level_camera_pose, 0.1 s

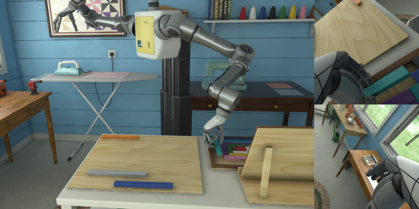R -571 57 1717, 0 100 0, -84 0 -54, 104, tips 9 -10 133, 25 112 135, 7 113 135, -11 113 131. L 265 554 1094, 29 96 -1, 96 -29 -3, 19, tips 16 -33 134, 26 -67 136, 7 -68 135, -11 -45 66. Base. Camera 604, -1 31 95, 100 2 0
R357514679500600500416500446104t500500500i500500500m500500500r500500500 L566639524529596499596471497019t500500500i500500500m500500500r500500500 B500500500

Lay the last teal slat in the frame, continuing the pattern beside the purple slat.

L569639524530595497595470491004t500496499i499503499m500501499
